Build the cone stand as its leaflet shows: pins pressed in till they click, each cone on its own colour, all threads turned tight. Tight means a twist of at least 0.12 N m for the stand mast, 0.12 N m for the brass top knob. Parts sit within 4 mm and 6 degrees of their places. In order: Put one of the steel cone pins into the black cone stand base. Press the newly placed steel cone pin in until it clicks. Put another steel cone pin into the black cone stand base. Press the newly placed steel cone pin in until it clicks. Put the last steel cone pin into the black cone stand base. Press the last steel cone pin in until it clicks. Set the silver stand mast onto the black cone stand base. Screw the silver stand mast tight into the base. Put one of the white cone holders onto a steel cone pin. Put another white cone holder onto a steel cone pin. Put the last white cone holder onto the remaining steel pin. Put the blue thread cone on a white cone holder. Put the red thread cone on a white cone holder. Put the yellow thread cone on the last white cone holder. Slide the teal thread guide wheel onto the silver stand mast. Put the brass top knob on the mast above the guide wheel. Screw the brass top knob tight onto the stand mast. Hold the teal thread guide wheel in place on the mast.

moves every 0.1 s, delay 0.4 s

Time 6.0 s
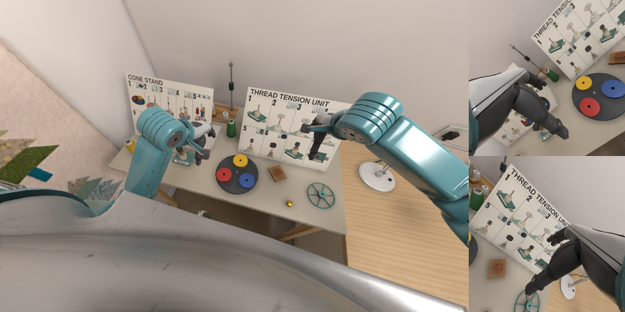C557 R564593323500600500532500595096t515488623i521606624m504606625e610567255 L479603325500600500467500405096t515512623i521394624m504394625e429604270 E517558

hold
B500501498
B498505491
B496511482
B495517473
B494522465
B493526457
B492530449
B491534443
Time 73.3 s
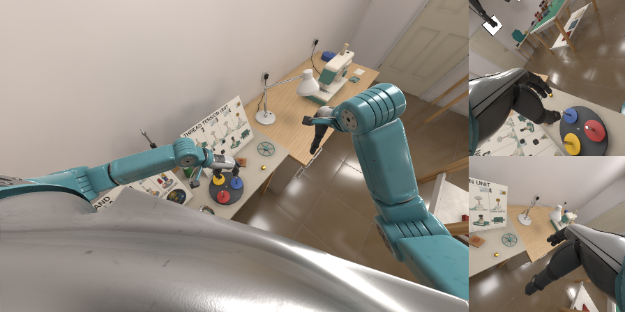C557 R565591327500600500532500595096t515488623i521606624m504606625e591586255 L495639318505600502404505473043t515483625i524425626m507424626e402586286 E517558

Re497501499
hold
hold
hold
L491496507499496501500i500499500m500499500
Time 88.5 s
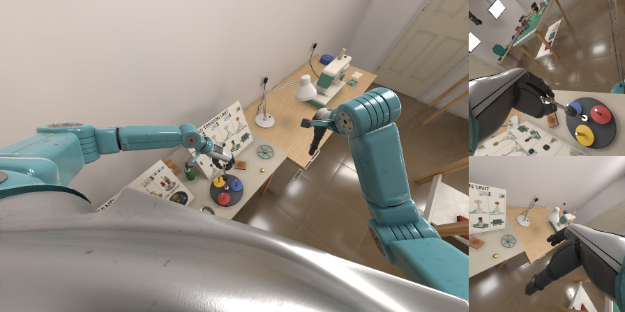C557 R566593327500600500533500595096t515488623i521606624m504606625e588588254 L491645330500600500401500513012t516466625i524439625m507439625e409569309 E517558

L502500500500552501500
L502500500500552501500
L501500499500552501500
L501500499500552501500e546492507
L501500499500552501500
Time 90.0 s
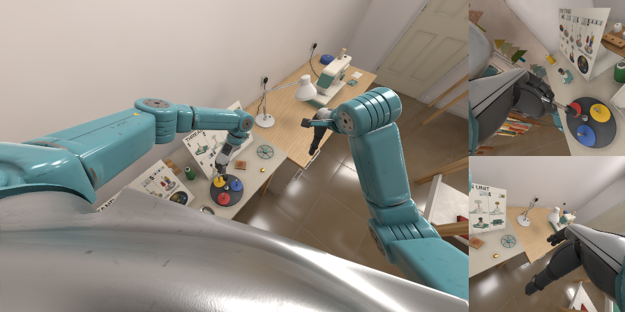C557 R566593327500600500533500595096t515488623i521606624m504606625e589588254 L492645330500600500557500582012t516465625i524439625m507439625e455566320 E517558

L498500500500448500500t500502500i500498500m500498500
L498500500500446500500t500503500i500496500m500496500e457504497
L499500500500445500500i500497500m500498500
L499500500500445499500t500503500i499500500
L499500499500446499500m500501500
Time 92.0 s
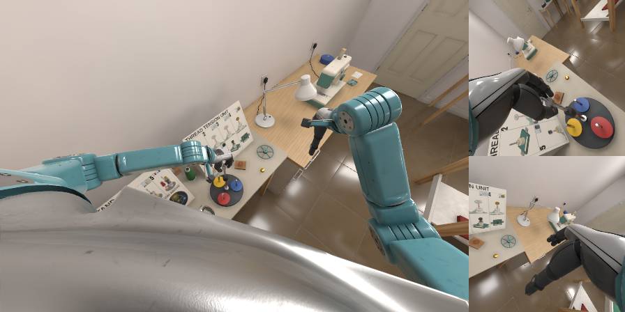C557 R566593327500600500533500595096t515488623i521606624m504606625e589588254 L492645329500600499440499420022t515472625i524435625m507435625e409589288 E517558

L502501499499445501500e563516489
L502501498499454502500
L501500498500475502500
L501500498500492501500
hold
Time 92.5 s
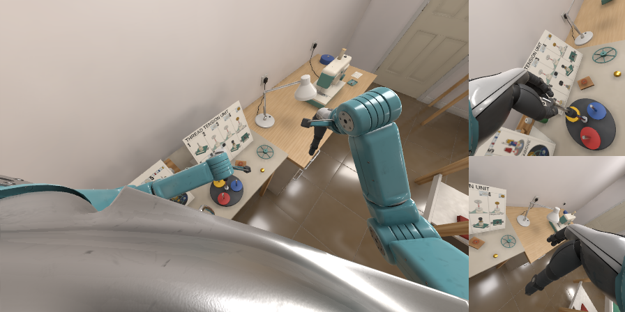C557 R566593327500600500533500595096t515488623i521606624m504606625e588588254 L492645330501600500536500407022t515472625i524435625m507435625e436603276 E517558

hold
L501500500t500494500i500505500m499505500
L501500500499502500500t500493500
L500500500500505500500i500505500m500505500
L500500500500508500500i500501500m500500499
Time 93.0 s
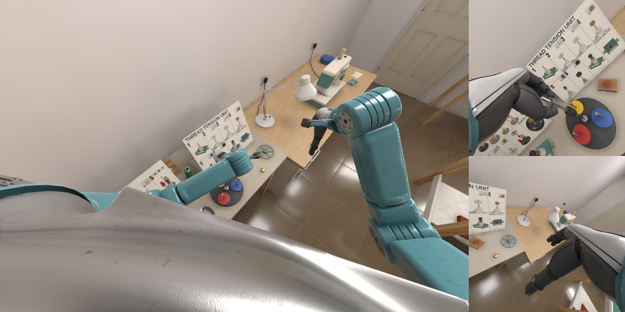C557 R566593327500600500533500595096t515488623i521606624m504606625e589588254 L492645329500600500565500424022t515472625i524435625m507435625e444604275 E517558

L500500500500516500500t501493498i499503499m500503499
L500500500500533500500t501487496i499506498m500506498e462494506
L499501500500547500500t501483494i498509497m500509497
L498500500500553500500i499508497m500509496
L499500500500554500500t500483494i499508497m499509496e444474519
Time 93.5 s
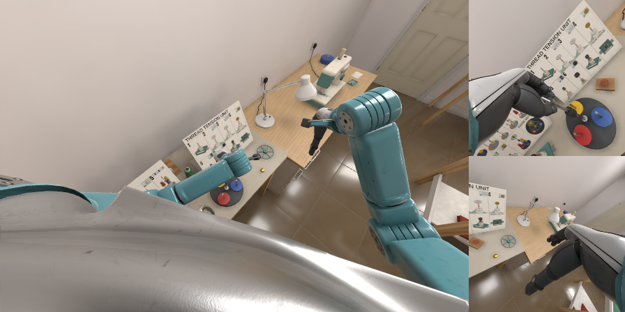C557 R566593327500600500533500595096t515488623i521606624m504606625e589588254 L492645330500600500559500420014t515468625i524438626m506438626e442604275 E517558

L499500501499554500500
L499500501499554499500
L499500501499554499500
L499500501499552499500
L499500501499547499500
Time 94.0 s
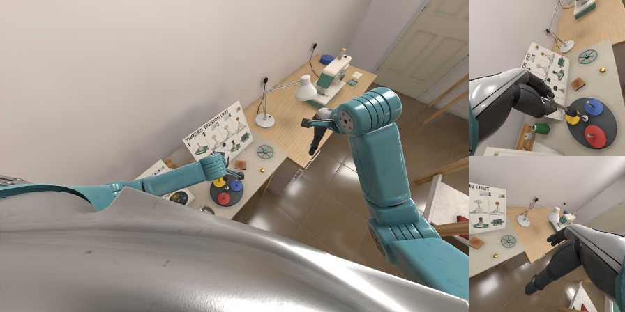C557 R566593327500600500533500595096t515488623i521606624m504606625e589588254 L492645329499600500473500404011t516466625i524440625m506439625e413593285 E517558

L500500501499544499500e499464535
L500500502499541500500
L499500502500538500500
L500500502500539500500
L500500502499544500500
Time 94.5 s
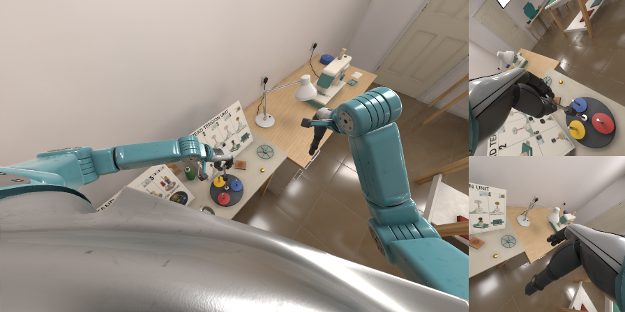C557 R566593327500600500533500595096t515488623i521606624m504606625e589588254 L491645329499600500410499457011t516465625i524440625m505439625e404577298 E517558

L501500502499548500500
L501500502499551500500
L501500501500553500500t498484495i498508498
L502500501500554500500
L502499501500554501500e554495516
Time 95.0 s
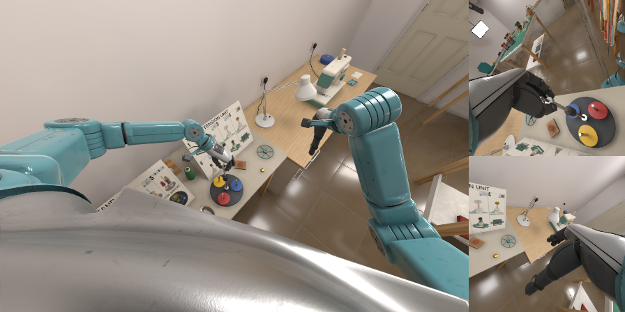C557 R566593327500600500533500595096t515488623i521606624m504606625e589588254 L491645330499600500405499531011t516465624i524440625m505439625e411569311 E517558

L502500500500554501500
L502500500500554501500e549491508
L502500500500554501500
L502500500501552501500
L502499499501534501500
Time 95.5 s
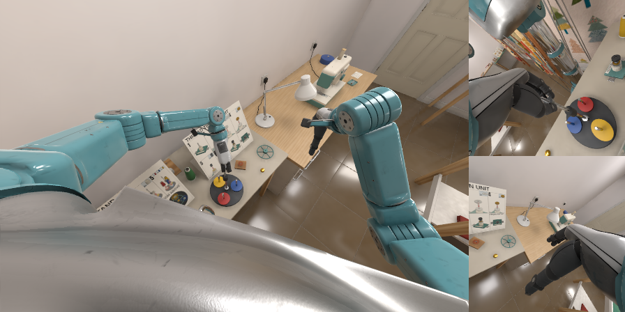C557 R566593327500600500533500595096t515488623i521606624m504606625e589588254 L491645330501600500471500596011t516466625i524440625m505439625e435570318 E517558

L502499500500514501500
L501500500
hold
Lt498487496i499507498m500507498
L501500499500499501500t499495498i499503499m500503499
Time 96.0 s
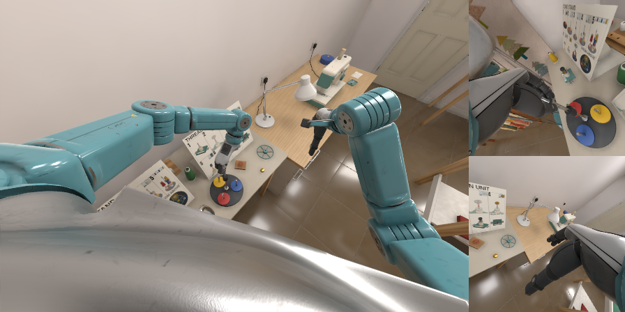C557 R566593327500600500533500595096t515488623i521606624m504606625e588588254 L492645330501600500555500584011t516466625i524440626m505439625e453567320 E517558

L501500500500495500500t500501500i500499500m500499500
L500500500500477500500t500501500e489500502
L500500500501458500500t500502500i500498500m500498500
L499500500500448500500t500502500i500498500m500498500
L498501500500446500500t500505500i499496500m500496500
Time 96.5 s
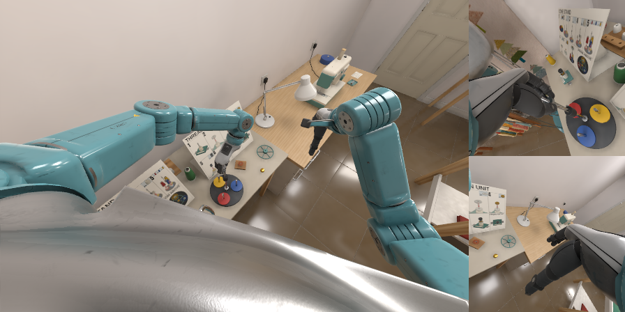C557 R566593327500600500533500595096t515488623i521606624m504606625e589588254 L492645330500600499556501583012t516466625i524439626m505439626e454567320 E517558

L498501500500446500500m500497500e452503493
L499500500500445499500t500503500i499498500m501499500
L499500500500445499500i500501500
L498500499500446499500t500500499
L498500499500450499500e457495484
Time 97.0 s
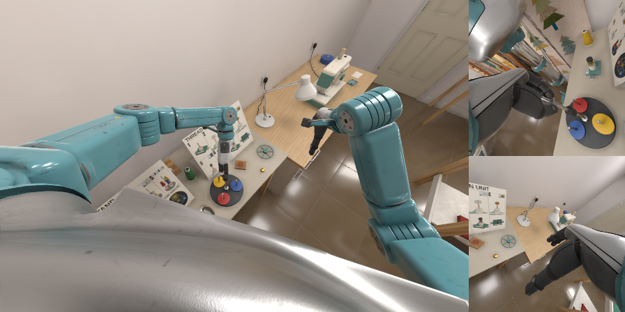C557 R566593327500600500532500595096t515488623i521606624m504606625e588588254 L492645330499600500488500599019t516469625i524436626m505436626e440568319 E517558

L499500499500453500500
L500500499500456500500
L501500498500458499500e477507480
L501500497500460499500e482523470
L500500498500459499500
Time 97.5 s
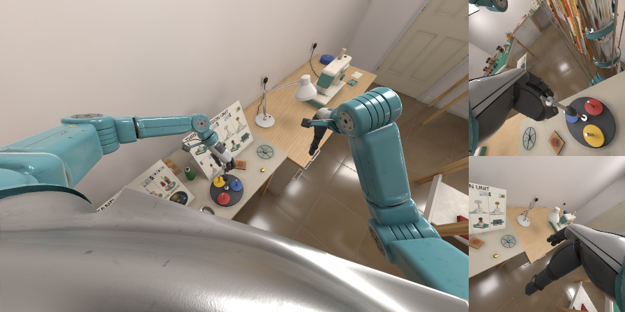C557 R566593327500600500533500595096t515488623i521606624m504606625e589588254 L491645330499600500407499537022t516472624i524435626m506435626e412567312 E517558

L499500499501457500500
L501500500501454500500
L501501501501450500500
L501501501501446500500
L500500500501445501500
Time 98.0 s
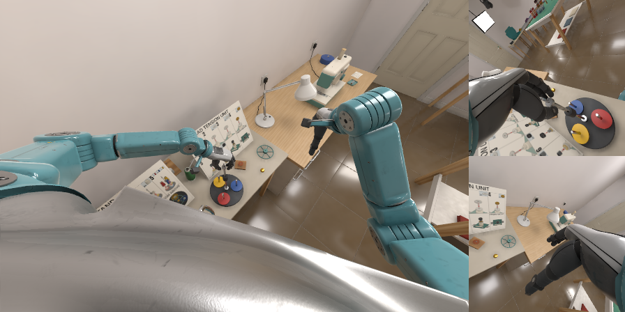C557 R566593327500600500533500595096t515488623i521606624m504606625e589588254 L491645329500600499408499462022t515472624i524435626m506435626e403577298 E517558

L500500499500445501500
L500501499500445501500
L501501499500445501500e561523483
L501501499499445502500
L501501499499453502500
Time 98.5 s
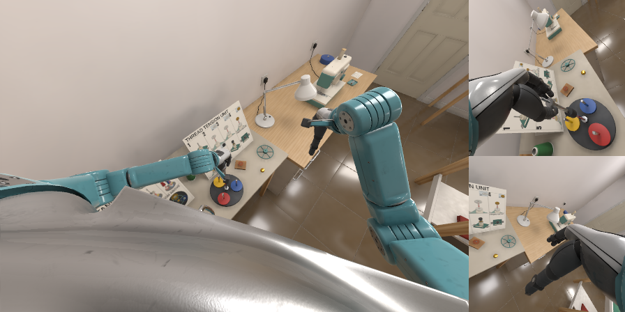C557 R566593327500600500533500595096t515488623i521606624m504606625e589588254 L492645330501600500476500403022t515472624i524435626m506435626e418597282 E517558

L501501498499474502500
L500500498500492501500
hold
hold
hold
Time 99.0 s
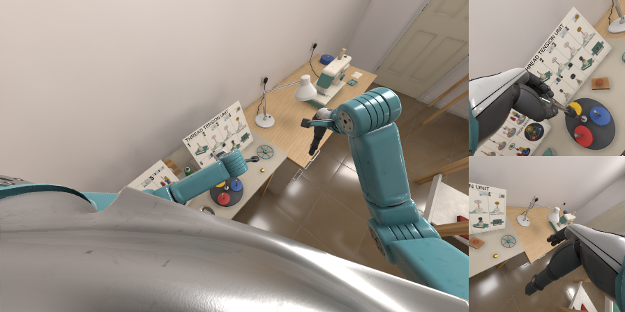C557 R566593327500600500533500595096t515488623i521606624m504606625e588588254 L492645330501600500559499419022t515472624i524435626m506435626e442604275 E517558

hold
L501501500
L501501500
hold
hold
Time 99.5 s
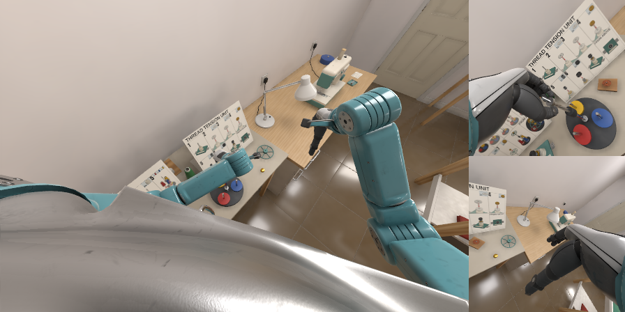C557 R566593327500600500533500595096t515488623i521606624m504606625e588588254 L492645330500600500564500423022t515472624i524435626m506435626e444604275 E517558

Li500503500m500502500
L500499500500501500500t500496501i500507500m500506500
L499499500500503500500t500496500
L499500500500506500500t500496500i500507499m500501499
L500500499500510500500t500495500i500501499
L500500499500525500500t500497500i499504499m500503499e471497506
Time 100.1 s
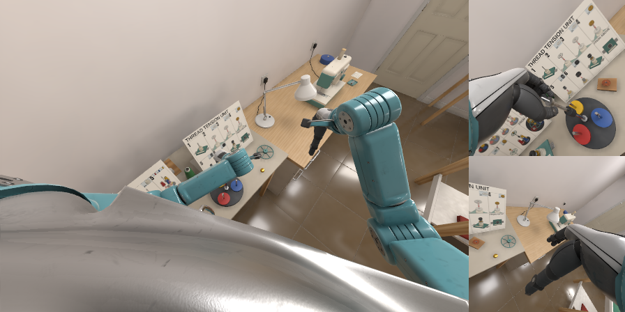C557 R566593327500600500533500595096t515488623i521606624m504606625e588588254 L492645330500600500564500423021t515472624i524436626m506435626e444604275 E517558

L499500499500541500500t500492498i498507498m500507498
L498500500500551500500t500490496i498509497m500509497
L499500499499553500500t500488495i498509497m500508497e443476517
L499500499499554500500t500486495m499508497
L499500499499554500500t500485495i498509497
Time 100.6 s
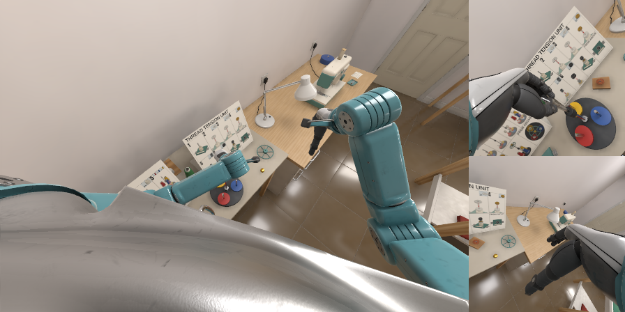C557 R566593327500600500533500595096t515488623i521606624m504606625e588588254 L492645330500600500547500412014t516468625i525440626m506437625e437604276 E517558

L498500499500553499500
L498500500499553499500
L498500500499551500500
L498500501499547500500
L498500501499543499500e503465536
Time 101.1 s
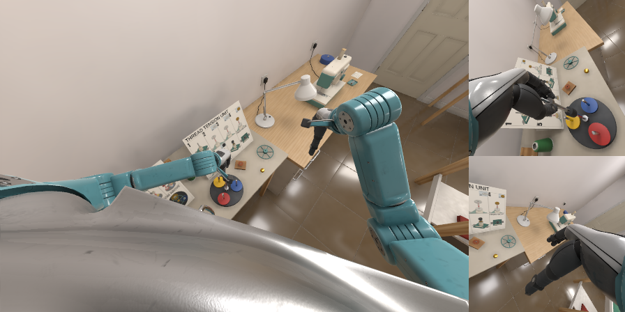C557 R566593327500600500533500595096t515488623i521606624m504606625e588588254 L492645329499600500446499416011t517467624i524442626m506440625e407587289 E517558

L498500502499540499500
L498500503500539500500t499486495
L499500503500542501500
L499500503500546500500
L500499503499550500500
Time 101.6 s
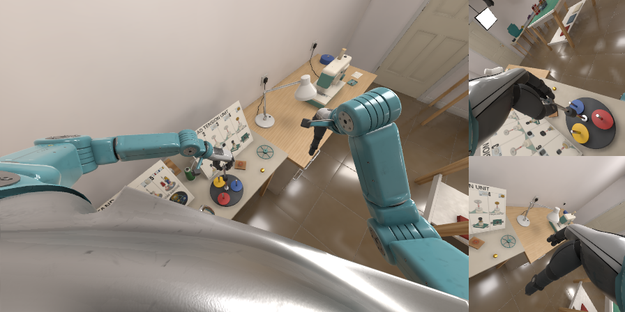C557 R566593327500600500533500595096t515488623i521606624m504606625e588588254 L491645329500600500402500480011t516467624i524442626m506440625e404572303 E517558

L500499503500553500500
L501499503500554500500
L501499503500554501500
L502499502500554501500
L502499502500554501500e550491510
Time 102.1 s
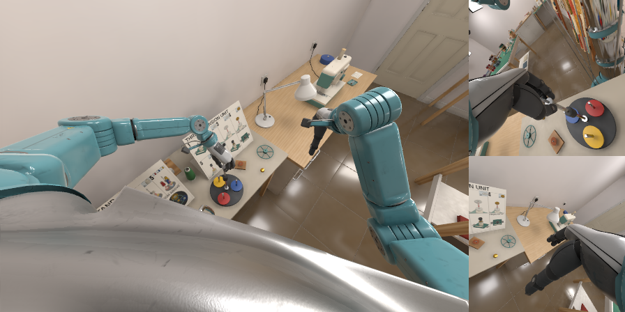C557 R566593327500600500533500595096t515488623i521606624m504606625e589588254 L491645330500600500424500565011t516467624i524442626m506440625e422570315 E517558

L503499501501554501500
L503499501501554500500e539489504
L503499501500542500500
L503499501500521501500
Lt498486495
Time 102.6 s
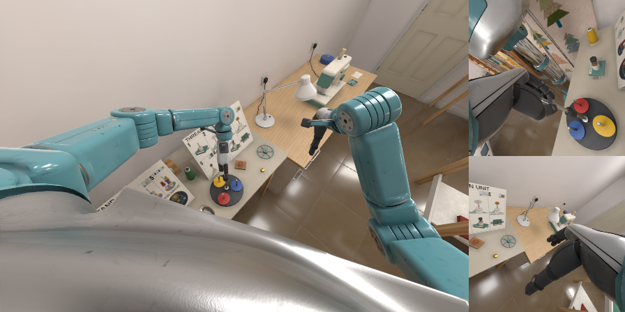C557 R566593327500600500533500595096t515488623i521606624m504606625e589588254 L491645330501600499502501600011t516467624i524442626m506440625e443569319 E517558

L502499500501501500500
hold
hold
hold
L502499501500499500500t499493498i499504499m500504499
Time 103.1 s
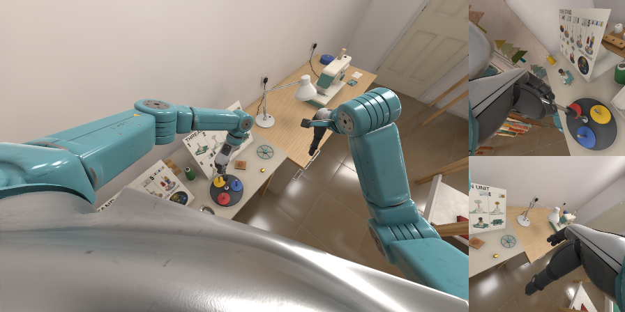C557 R566593327500600500533500595096t515488623i521606624m504606625e589588254 L492646330500600499557501582011t516467624i524442626m506440625e454566320 E517558

L502500501500494500500t499500500i500501500m500501500
L502500500501475500500t500501500i500499500m500499500
L501500500501456500500t500502500i500499500m500499500
L500500501500447499500t500502500i499498500m500498500
L499500501500446499500t500503500i499498500m500497500e456504497
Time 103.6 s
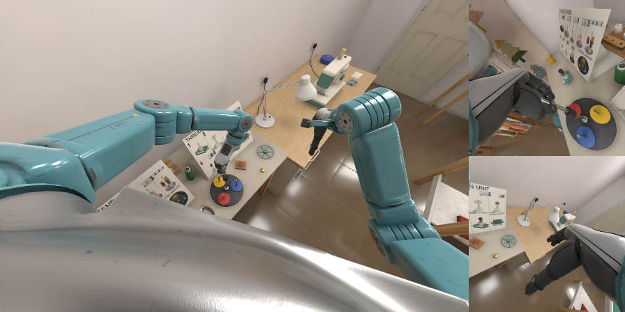C557 R566593327500600500533500595096t515488623i521606624m504606625e589588254 L491646330499600499554501584012t515468624i524442626m506439626e454566320 E517558

L499500501500446500500t500502500i499498499m500497499
L500499500500446500500t501500500
L499500500500445499500t500499500e448501485
L499500500500446499500m500501500
L498500499500450499500t500499500
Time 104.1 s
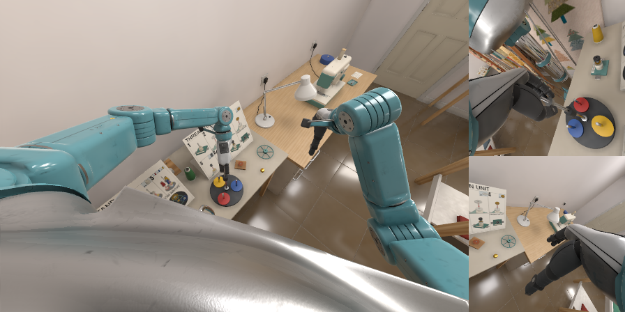C557 R566593327500600500533500595096t515488623i521606624m504606625e589588254 L491646330500600500476500597019t515471624i524438626m506436626e440569319 E517558

L499500499500453499500
L500500499500456500500
L501500499500459499500i500502500e478506481
L501500498500460499500e483522471
L500500498500458500500m500499500
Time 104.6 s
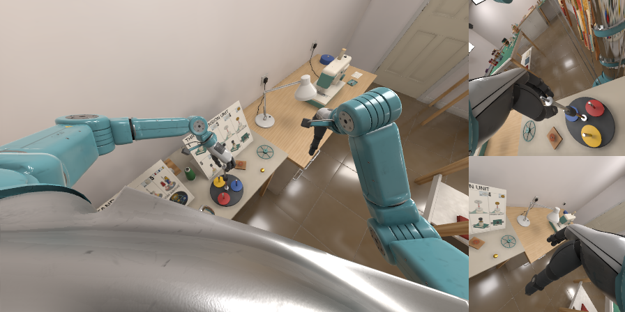C557 R566593327500600500532500595096t515488623i521606624m504606625e589588254 L491646330499600500404499527019t515470624i523436626m506436625e411568311 E517558

L500500499501457500500
L500500500501454500500
L500501501500449500500
L500501501500446500500
L500501501501445501500
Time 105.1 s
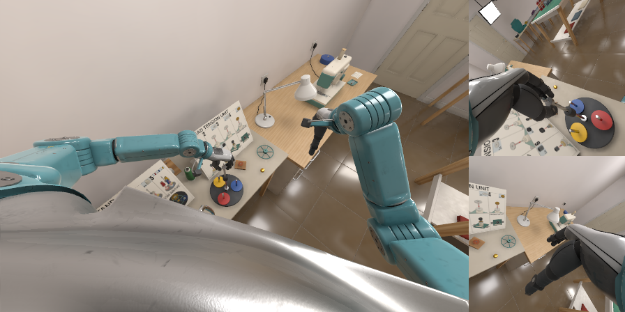C557 R566593327500600500533500595096t515488623i521606624m504606625e589588254 L491645329499600499408499460018t515470624i523438626m506435625e404575301 E517558

L500500500501445502500
L501501499500445501500
L501501499500445501500e561522484
L501501499499445501500
L502500498499455502500
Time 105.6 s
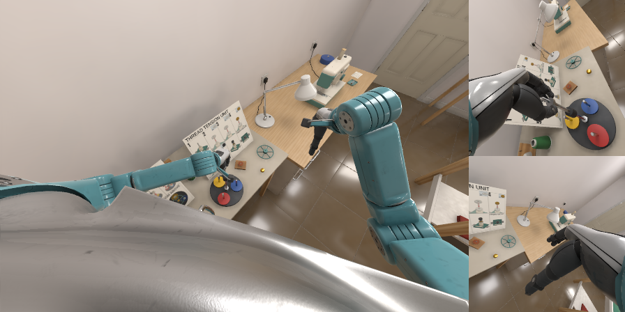C557 R566593327500600500533500595096t515488623i521606624m504606625e589588254 L492645330501600500488500401019t515470624i523438626m506435625e418597281 E517558

L502501498499476502500
hold
Li500499500
hold
hold
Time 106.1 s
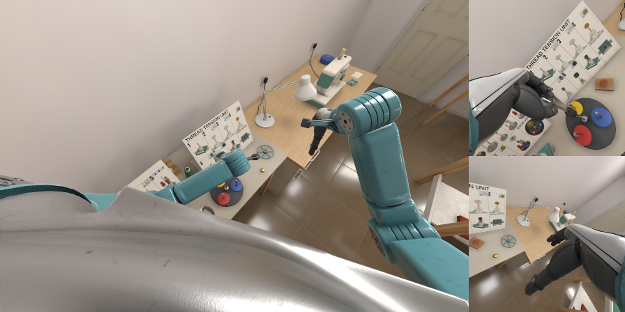C557 R566593327500600500533500595096t515488623i521606624m504606625e588588254 L492645330500600500564500423019t515470624i523438626m506435625e444604274 E517558

Lt500499500i500503500m501502500
L501500499500502500500t500496500i500506500m501505500
L500500499500503500500i500504499
L500500499500506500500t500496500i500500499m500505500
L501500499500511500500t500498500i500504499m500501500
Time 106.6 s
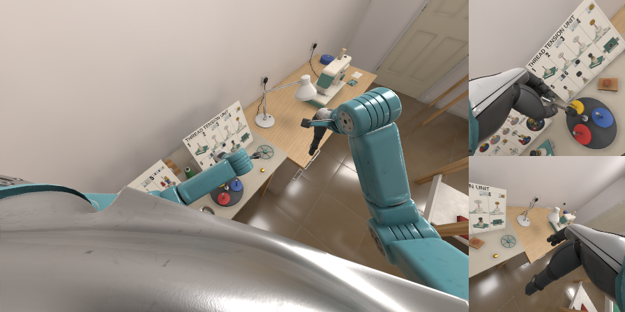C557 R566593327500600500533500595096t515488623i521606624m504606625e588588254 L492645330500600500564500424019t515470624i524437626m506435625e444604275 E517558

L500500499500527500500t500493498i499508498m499503498e469496506
L499500499500543500500t500491497i499510498m499505497
L499500500500551499500t500491497i498508498
L499500499499553499500t500489497i498508498m500505498e443477517
L499500499499554500500t501488496i498508497m500505498
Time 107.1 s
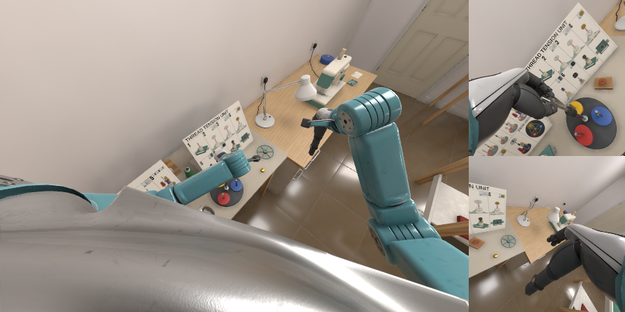C557 R566593327500600500533500595096t515488623i521606624m504606625e588588254 L492645330499600500546500411014t516467624i524439626m507438626e437604276 E517558

L499500500500554500500t501487496i498510497m500506498
L499500500500554499500
L499500500499553499500
L499500500499550500500m500506497
L499500500499546500500
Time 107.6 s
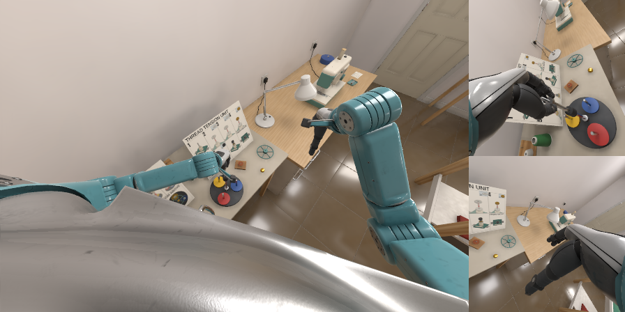C557 R566593327500600500533500595096t515488623i521606624m504606625e589588254 L492645329499600500462500408012t516466624i524440626m506439625e415595283 E517558

L499500501499543499500e505466536
L499500502499540500500
L499500502500538500500
L500500502500542500500
L500500502499547500500
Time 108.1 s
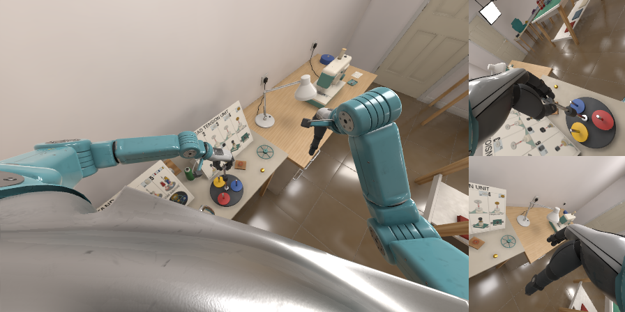C557 R566593327500600500533500595096t515488623i521606624m504606625e588588254 L491646329500600500402500482011t515466624i524441626m506439625e404572303 E517558

L500499502499551500500
L501499501500553500500
L501500501500554500500
L501499501500554501500
L502499501500554501500e552494512
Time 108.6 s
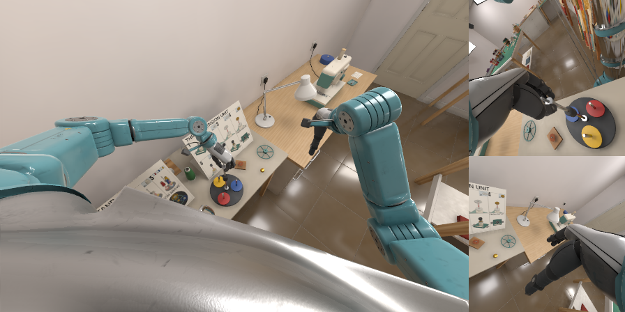C557 R566593327500600500533500595096t515488623i521606624m504606625e589588254 L491645330500600500414500551011t516466624i524441626m506439625e414570312 E517558

L502500500500554501500
L502499500501554501500e545490507
L502499500501554501500t500487495i498509496m500505498
L502499500500540501500
L502499500500519501500
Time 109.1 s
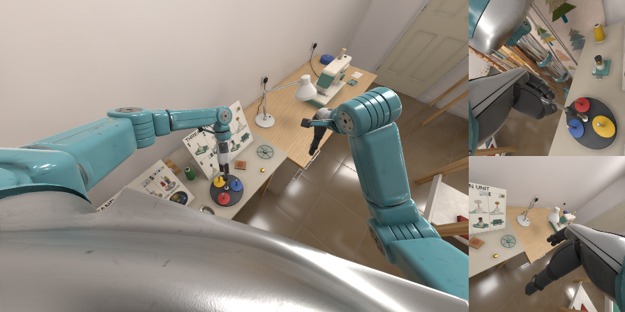C557 R566593327500600500533500595096t515488623i521606624m504606625e588588254 L492645330501600499505501600011t516467624i524441626m506439625e444569319 E517558

hold
hold
hold
hold
L501499500500498500500t499491497i499507498m500504499
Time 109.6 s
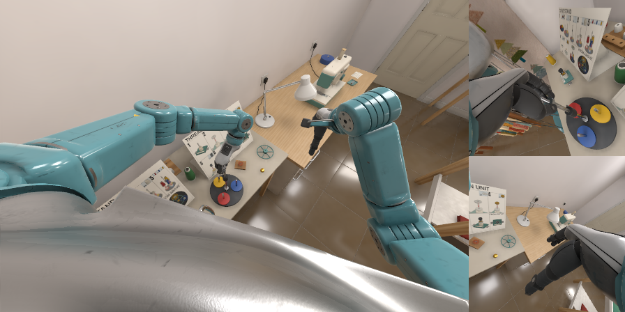C557 R566593327500600500533500595096t515488623i521606624m504606625e589588254 L492646330500600499557501582011t516466624i524440626m506439625e455567320 E517558

L501499500500493500500t500497499i500502499m500501499
L500500500500476500500t500501500i500499500m500499500
L500500500500457500500t500501500i499499500m500499500e474503500
L499500500500447500500t500502500i499498500m500498500
L499500500500446500500t501502500m500498500
L498500500500446500500i500499500e450504492
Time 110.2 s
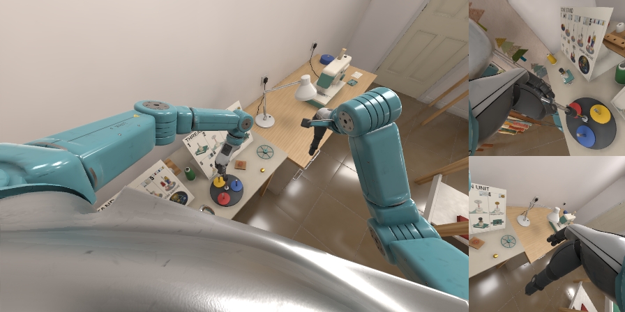C557 R566593327500600500533500595096t515488623i521606624m504606625e589588254 L492646330500600500550501587013t516467624i525440626m506439625e453567319 E517558

L498500500500446500500
L499500500500446499500t500499500
L499500499500446499500t500499500e450498483
L498500499501449499500
L498501499501453500500
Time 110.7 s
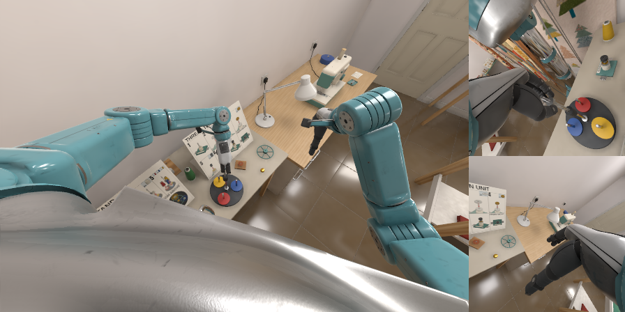C557 R566593327500600500532500595096t515488623i521606624m504606625e589588254 L492645330499600500466500594018t516470624i524437626m506436625e435569318 E517558

L500501498500456500500
L501500498500459499500i500500499e479508480
L501500498500460499500e483523470
L500500498500459499500t499501500i500498500
L500500499500457500500
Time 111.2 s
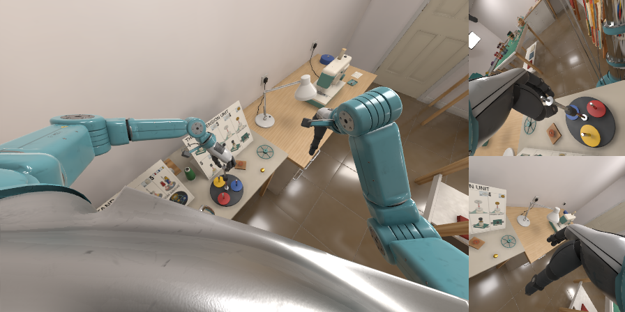C557 R566593327500600500533500595096t515488623i521606624m504606625e589588254 L491645330498600500402498519018t516469624i525436626m506436625e409567310 E517558

L501500499500454500500
L501501500501449500500
L500501500501446500500
L500500500501445501500
L501500500500445501500t500501500
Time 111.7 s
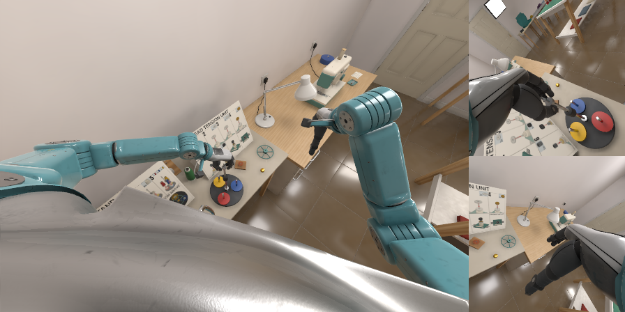C557 R566593327500600500533500595096t515488623i521606624m504606625e589588254 L492645329500600499412499453019t516470624i525435626m506436625e404577298 E517558

L501501499500445501500m500499500
L501502499500445501500
L501501499499445502500e563514489
L501501498499455502500t500501501i499500500
L502500498500477502500
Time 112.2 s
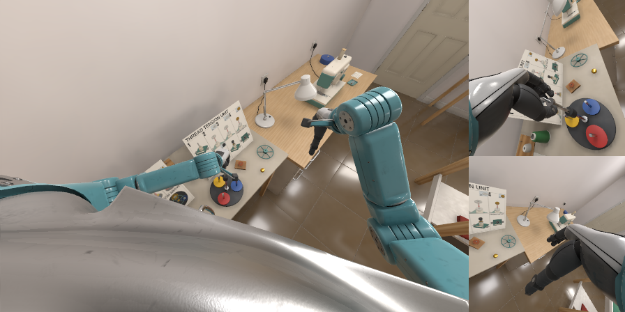C557 R566593327500600500533500595096t515488623i521606624m504606625e589588254 L492645330501600500499500400020t515470624i524435626m506436625e424600279 E517558

L501501498499493501500m501500500
hold
L500500499
L501500499500501500500t500494500i500506500m500504501
L500500499500503500500
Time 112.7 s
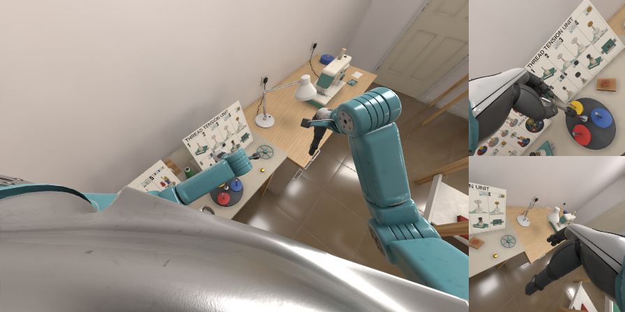C557 R566593327500600500533500595096t515488623i521606624m504606625e588588254 L492645330500600500564500423022t515472625i524435626m506435625e444604274 E517558

L499501500500505500500t500494500i500507500m500505500
L500501499500508500500i500501499m500500499
L500501499500518500500t500494498i499505498m500503498
L499501499500535500500t501488495i499508497m499506497e459494506
L499500500500548500500t501484494i498511497m499509497
